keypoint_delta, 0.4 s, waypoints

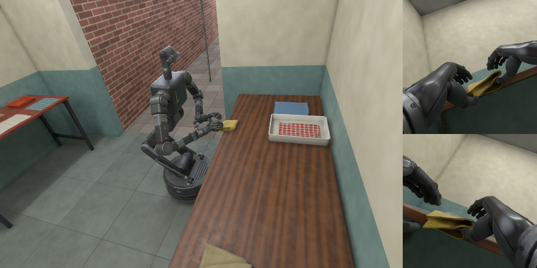R 21 960 1409, 94 31 11, 32 -94 -11, 42, tips 16 20 124, 21 76 125, 4 78 125, -13 76 122, -28 79 109. L 5 977 1513, 70 31 -65, -32 94 10, 47, tips 15 -16 124, 21 -78 125, 4 -78 125, -12 -78 122, -27 -80 109. Base. Camera 986, -8 58 81, 99 13 0

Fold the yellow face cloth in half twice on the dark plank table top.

R502497500503493499497511501t500508499i500494499m500496500r500494500l500494500 L500499500498505501502497499t500501500i500500500m500499500r500500500l500499500 B501500500
